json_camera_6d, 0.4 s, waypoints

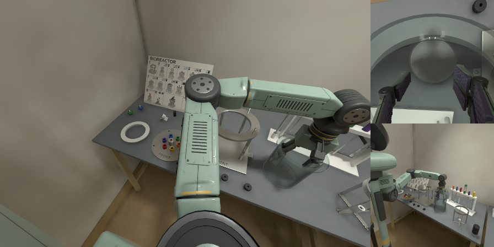R 404 135 515, 0 71 70, -86 -35 36, 71. Base. Head 22 45. Camera 1351, 0 -71 -70
{"arm": {"position": [0.404, 0.135, 0.515], "rotation": [-0.505, 0.604, -0.617, -0.863, -0.353, 0.361], "gripper": 0.071}, "base": [0.000, 0.000, 0.000], "head": [0.378, 0.778]}

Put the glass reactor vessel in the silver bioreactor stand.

{"arm": {"position": [0.404, 0.137, 0.516], "rotation": [-0.504, 0.605, -0.617, -0.864, -0.352, 0.361], "gripper": 0.092}, "base": [0.000, 0.000, 0.000], "head": [0.378, 0.778]}
